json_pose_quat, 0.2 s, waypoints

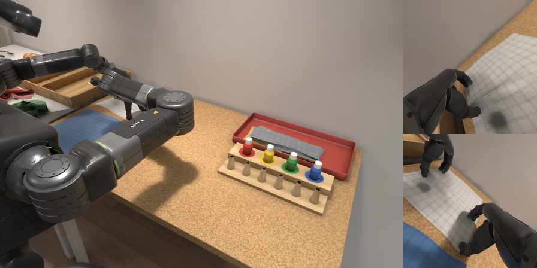R 583 82 817, 11 1 -99, 99 7 11, 63, tips 15 7 122, 23 85 125, 6 86 125, -10 40 66, -21 39 59. L 684 273 818, 3 0 -100, -100 7 -3, 60, tips 15 -10 125, 23 -85 125, 6 -85 125, -10 -40 66, -21 -39 59. Base. Camera -99 -628 1380, 71 43 -56, 54 -84 3
{"right": {"position": [0.583, 0.082, 0.817], "rotation": [0.037, 0.682, 0.729, 0.041], "gripper": 0.063, "thumb": [0.015, 0.007, 0.122], "index": [0.023, 0.085, 0.125], "middle": [0.006, 0.086, 0.125], "ring": [-0.010, 0.040, 0.066], "little": [-0.021, 0.039, 0.059]}, "left": {"position": [0.684, 0.273, 0.818], "rotation": [0.011, -0.681, 0.732, -0.013], "gripper": 0.060, "thumb": [0.015, -0.010, 0.125], "index": [0.023, -0.085, 0.125], "middle": [0.006, -0.085, 0.125], "ring": [-0.010, -0.040, 0.066], "little": [-0.021, -0.039, 0.059]}, "base": [0.000, 0.000, 0.000]}

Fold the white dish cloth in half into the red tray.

{"right": {"position": [0.578, 0.082, 0.813], "rotation": [0.038, 0.681, 0.730, 0.041], "gripper": 0.072, "thumb": [0.016, -0.002, 0.122], "middle": [0.006, 0.085, 0.126], "ring": [-0.010, 0.040, 0.065]}, "left": {"position": [0.685, 0.273, 0.824], "gripper": 0.059, "thumb": [0.015, -0.010, 0.124], "index": [0.023, -0.082, 0.125], "middle": [0.006, -0.083, 0.125], "ring": [-0.010, -0.040, 0.065]}}
